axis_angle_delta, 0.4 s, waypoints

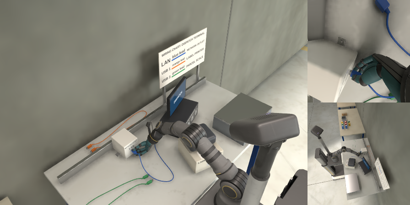R 622 90 41, 46 87 -19, -10 -16 -98, 7, tips 13 30 104, 21 49 105, 4 51 105. Base. Camera -195 674 1219, 57 -52 -64, -70 -71 -4

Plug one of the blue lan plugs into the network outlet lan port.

position: 1.3 0.1 0.3; rotation: -0.04 0.92 -0.38 6.3; gripper: 0.0; thumb: 0.6 3.7 -2.3; index: -0.5 -2.5 -1.4; middle: 0.0 -1.5 -0.7
